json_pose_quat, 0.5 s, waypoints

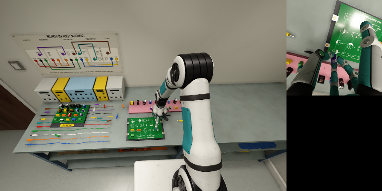R 530 44 86, 1 0 -100, 59 81 0, 11, tips 0 -14 146, 98 -32 140, 8 10 146, -8 11 146, -99 -32 140. Base. Camera 21 184 921, 66 -3 -75, -4 -100 0
{"arm": {"position": [0.530, 0.044, 0.086], "rotation": [0.004, 0.307, 0.952, -0.001], "gripper": 0.011, "thumb": [0.000, -0.014, 0.146], "index": [0.098, -0.032, 0.140], "middle": [0.008, 0.010, 0.146], "ring": [-0.008, 0.011, 0.146], "little": [-0.099, -0.032, 0.140]}, "base": [0.000, 0.000, 0.000]}

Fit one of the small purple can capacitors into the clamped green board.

{"arm": {"position": [0.458, 0.052, 0.056], "rotation": [0.000, 0.568, 0.823, -0.002], "gripper": 0.000, "thumb": [0.000, -0.002, 0.140], "index": [0.090, -0.029, 0.145], "middle": [0.003, 0.004, 0.141], "ring": [-0.001, 0.002, 0.141], "little": [-0.093, -0.031, 0.144]}}
